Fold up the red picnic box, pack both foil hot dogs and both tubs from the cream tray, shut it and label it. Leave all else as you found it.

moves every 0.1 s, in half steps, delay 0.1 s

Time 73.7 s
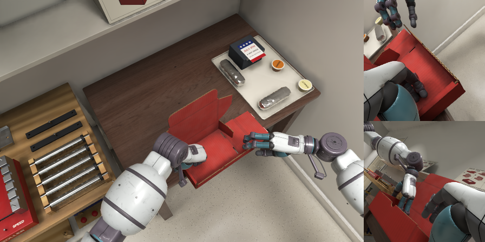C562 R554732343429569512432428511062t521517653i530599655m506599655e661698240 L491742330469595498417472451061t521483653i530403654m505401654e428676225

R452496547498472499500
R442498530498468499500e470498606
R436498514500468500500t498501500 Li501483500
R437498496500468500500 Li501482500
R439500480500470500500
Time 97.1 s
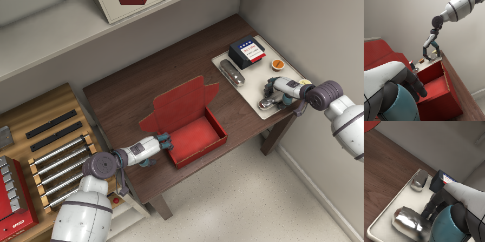C562 R585745403492599513447485583056t521521653i530597654m506597655e663689278 L468730336528593523429536439062t521483653i530401655m506400654e424681200

Rt500504500i500490500m500501500
Rt500498500i500496500m500503500
Rt500504499i500499499m500498499
Rt501511498i500497499m500494499
Rt501515498i500494499m500493499
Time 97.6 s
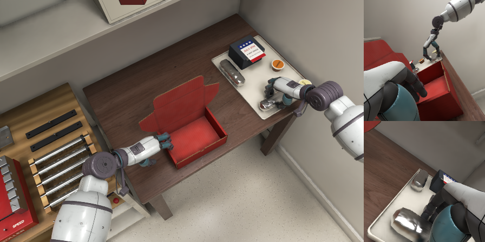C562 R585745403492599513447484583048t521524653i530591654m506593654e663689278 L468729337528593523429536439062t521483653i530401655m506400654e424681200

R500494500i500492499
R500470500t501512498i500491499m500495499
R500446500t501513498i500490499m500494499
R500432500e512488507
R501430498
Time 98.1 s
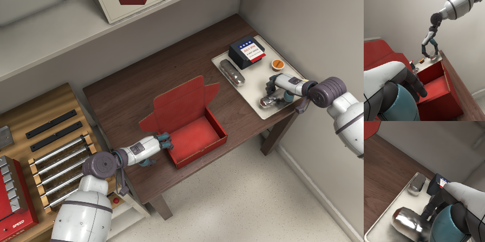C562 R585737403492599513447484583044t522527653i530590655m505591654e664688278 L468729337528593523429536439062t521483653i530401655m506400654e424681200

R495420497
R484410491
R455428474500500500500
R431456457
R415478448501500502500
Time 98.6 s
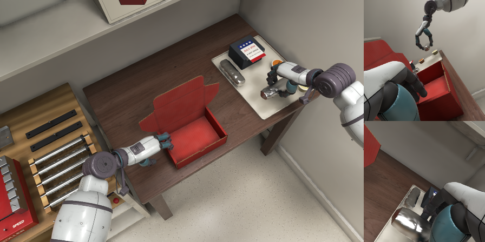C562 R579718399492599514447484583044t522526653i530590655m505590654e666685281 L468729337528593523429536439062t521483653i530401655m506400654e424681200

R411484447
R409492447502502501500
R410494449504502501500e440544484
R408498448503500503500e436544483
R408500450
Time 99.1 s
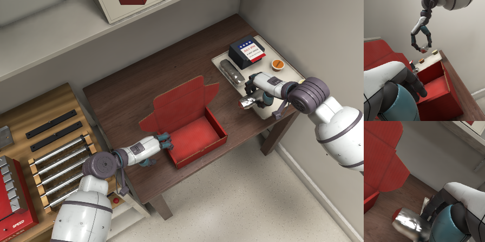C562 R555715386490598516449481584044t522526653i530590655m505590654e654695278 L468729337528593523429536439062t521483653i530401655m506400654e424681200

R407502454501500502500
R406506456503500503500
R406510456
R406510456504500501500
R406510458 L500500500
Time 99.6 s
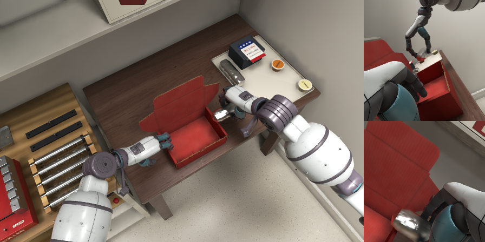C562 R530716374489598518449478583044t522526653i530590655m505590654e636704274 L468730337528593523429536439062t521483653i530401655m506400654e423681200

R404512458503500503500
R406510458503502503500
R406512456
R406510458504500501500
R411510460
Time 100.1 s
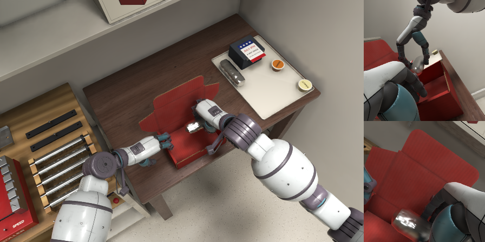C562 R505719363487597521450476583044t522526653i530590655m505590654e616712268 L468729337528593523429536439062t521483653i530401655m506400654e423681200

R445506475
hold
hold
R504500501499500502500
R500504500
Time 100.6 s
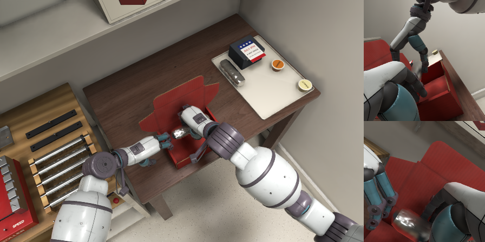C562 R495720358487597522450474583044t522526653i530590655m505590654e606714265 L468730337528593523429536439062t521483653i530401655m506400654e423681200

R499534498
R499564498
R500574500
R500564500
R500552500e513500491
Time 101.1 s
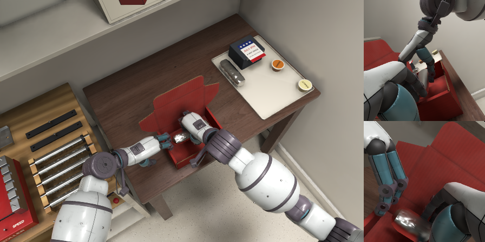C562 R495733358487597522450475583044t522526653i530590655m505590654e607714261 L468730337528593523429536439062t521483653i530401655m506400654e423681200

R501544498e521496508
R500538500e518496509
R502534501
R500520500
R500506500t500510498i499494499m501497499
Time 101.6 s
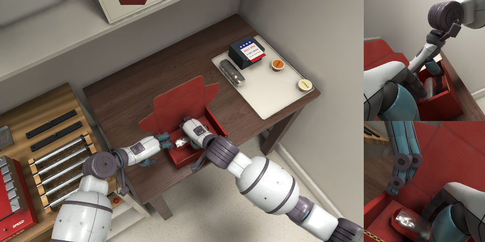C562 R495744358487597522450474583044t522526653i530590655m505590654e610714261 L468730337528593523429536439062t521483653i530401655m506400654e424681200

Rt500503500i500498500m500499500
Rt500499500i500501500m500501500
hold
Ri500501500m500501500
Rt500499500i500501500m500501500
Rt500498500i500503500m500503500
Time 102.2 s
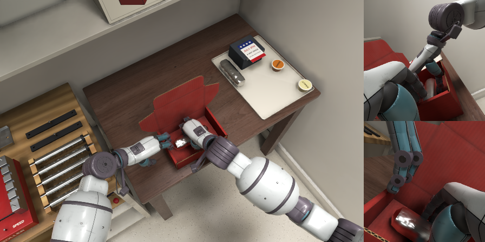C562 R495744358487597522450474583048t522524653i530592655m506592654e610714261 L468730337528593523429536439062t521483653i530401655m506400654e424681200

Rt500495500i500505500m500505500
Rt500496500i500503500m500503500
hold
R500500500502500501500
R500494500505500503500t500498500
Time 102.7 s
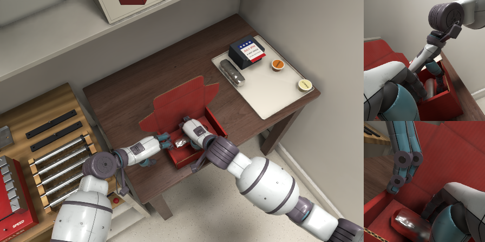C562 R495744358487597522450474583055t521521653i530596655m505596654e610714261 L468730337528593523429536439062t521483653i530401655m506400654e424681200

R499488498509500505500t500498500
R499482498511500507500t500499500
R498480499512500507500m500501500
R500482500512500507500
R500486500512500507500t500502500i500498500m500498500
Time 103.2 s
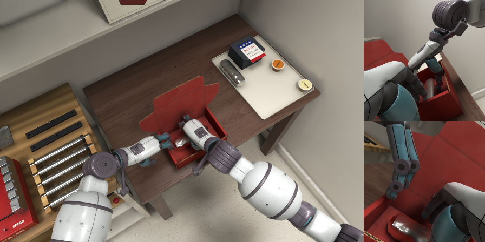C562 R495740358482593530452464580057t521519653i530596655m505597654e612714257 L468729337528593523429536439062t521483653i530401655m506400654e424681200

R499494504516500509500t500503500m500499500e517500490
R496500507518502511500t500507499i500495499m500497499e521498497
R495506509520500511500t500501500i500498500m500497500e514500487
R494508509522500512500t500502500i500498500m500499500e506500479
R496510507522500512500t500504500i500497500m500499500e504502478
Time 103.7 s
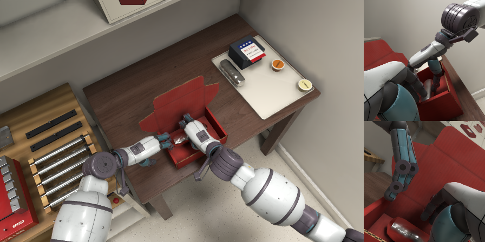C562 R493739360474586544456449574050t521523653i530592655m506593654e615715254 L468729337528593523429536439062t521483653i530401655m506400654e423681200

R496506507521500514500t500506500i500496500m500498500e500502477
R495508509519500513500i500496500e491504473
R494506509520500511500t500505499i500496499m500497500e482506468
R497508503i500496499m500497500
R501502498t500504500m500497500
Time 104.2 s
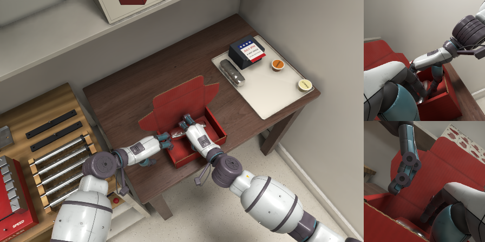C562 R492740363465574558462432563039t522529653i530586654m506590654e614715248 L468730337528593523429536439062t521483653i530401655m506400654e424681200

R507474488t500502500e523494506
R517456476t500502500i500498500m500498500e542492507
R517444476t500496501i500503501m500500501e542492511
R512440478500500500500e535492516
R507432488e529492522
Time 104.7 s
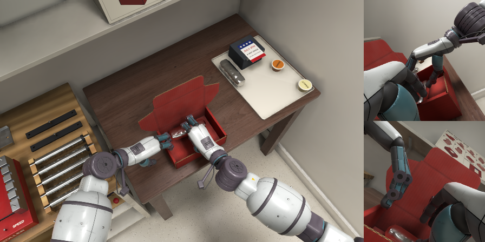C562 R495731358465573559463432563037t522530653i530586654m506588655e620714249 L468730336528593522429536439062t521483653i530401655m506400654e424681200

R505438489t500499500e523492523
R504464493
Rm500500499
R500498500
hold
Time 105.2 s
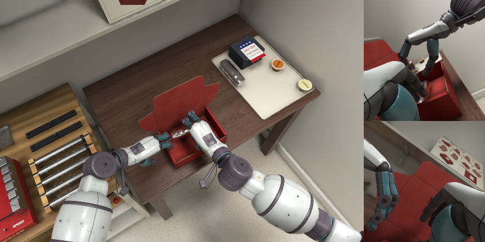C562 R496720356465573559463432563040t522528653i530587655m506588654e625713253 L468730337528593523429536439062t521483653i530401655m506400654e424681200

hold
hold
R529488508493514502500t500499500i500501500
R558476516487526503500t500498500i500502500m500501500
R570474525484532504500e490504475
R570480533484534504500m500501500e480506480
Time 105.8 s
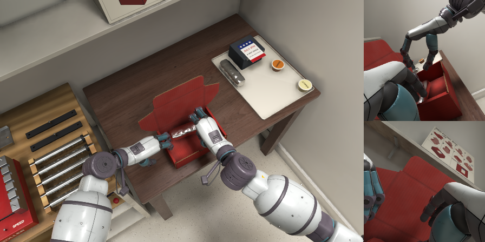C562 R503717359471576558472435571042t521527653i530589655m506589654e624713250 L468729337528593523429536439062t521483653i530401655m506400654e424681200

R568486541485534502500t500499500i500501500m500502500e471508486
R567490545485534502500t500499500i500501500e465508493
R566488547485536502500t500498500i500502500e469506508
R566488547483536502500m500501500e486498536
R566490547483534502500t500498500i500502500m500501500e483498539
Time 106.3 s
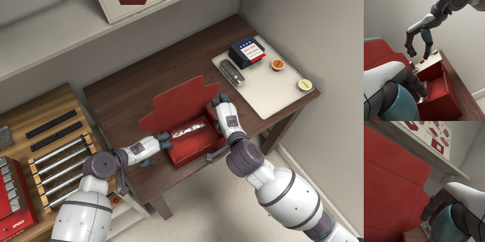C562 R522714370485583553498446584046t521525653i530591655m506591654e619715248 L468729337528593523429536439062t521483653i530401655m506400654e423681200

R568490549485534502500m500501500e473500532
R563494550483536502500t500498500i500501500m500502500e473500540
R558492555483536502500t500499500i500501500e477494562
R549492565483534502500t500498500i500502500m500502500e463494567
R540498573483534502500t500499500i500501500e447492567
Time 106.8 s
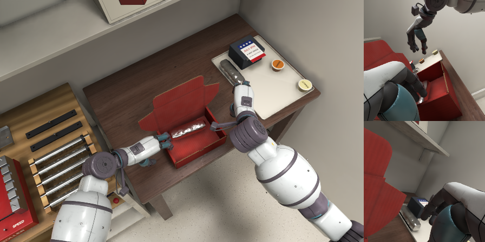C562 R539712383497590543526459587050t521523653i530593655m506593654e614714260 L468729337528593523429536439062t521483653i530401655m506400654e424681200

R526500580483534502500t500498500i500502500m500501500e450482586
R515498583485534502500m500501500e449474596
R510504586485534502500t500498500m500502500e433474590
R504506586483534502500e421470585
R500502585485534502500t500498500i500501500e439458597
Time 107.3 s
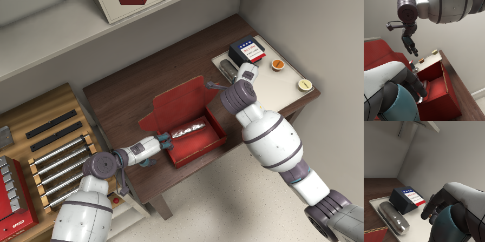C562 R545713404505596529553473580054t521521653i530595655m505596654e600709281 L468730337528593522429536439062t521483653i530401655m506400654e424681200

R500502585485532502500e446448600
R504508586484532504500i500502500m500501500e438446591
R504512584484534504500e428442582
R506522578484534504500t501498500i500502500m500502500
R508528570487530503500
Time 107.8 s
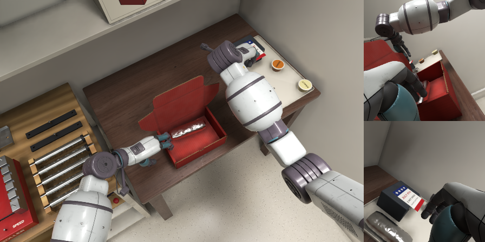C562 R546716425509599512576486563057t521519653i530597655m505597654e583696305 L468730337528593523429536439062t521483653i530401655m506400654e424681200

R507520543491518502500
hold
hold
hold
hold
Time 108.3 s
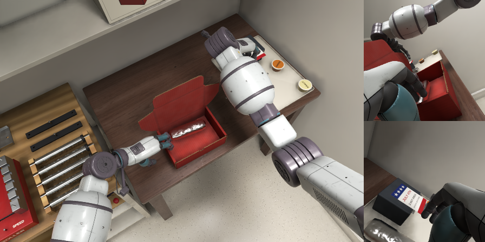C562 R548719432509599505583490554060t522518653i530598655m505598654e574687314 L468730337528593523429536439062t521483653i530401655m506400654e423681200

hold
R499504502
hold
hold
hold
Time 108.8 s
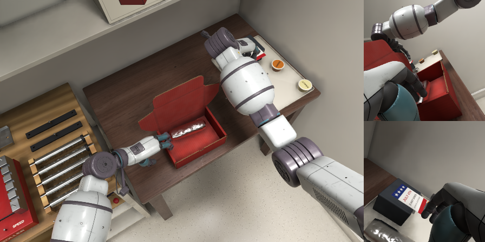C562 R547719433509599506583490555060t522518653i530598655m505598654e575687314 L468730337528593523429536439062t521483653i530401655m506400654e423681200

R499532502497502503500t500501500m500499500
R498564506496504507500i500499500
R498574506496504507500
R498562506498502506500
R499552504
